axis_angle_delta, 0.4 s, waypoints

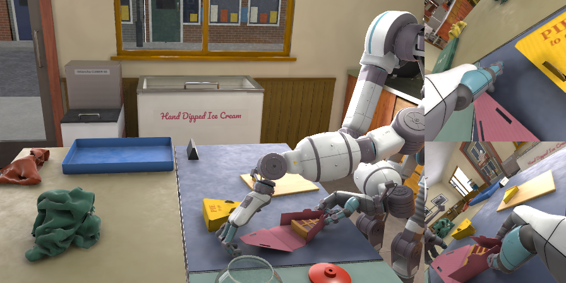R 655 130 35, 93 -3 -37, -4 -100 -2, 15, tips 21 37 154, 22 91 155, 9 54 91. L 951 119 12, -12 23 -97, -99 -3 12, 0, tips 83 -118 99, 33 -100 130, 7 -105 138. Base. Camera 1554 901 722, -48 -80 -36, -86 50 3

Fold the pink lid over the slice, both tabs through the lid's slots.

right position: 0.0 0.1 0.0; gripper: 1.4; thumb: 0.1 0.1 -0.1; index: 0.0 -0.2 -0.1; middle: 0.0 0.0 -0.1
left position: -2.8 0.4 1.4; rotation: 0.82 -0.57 -0.08 2.0; index: 0.0 0.0 0.0; middle: 0.0 0.0 0.0
base: 0.0 0.0 0.0
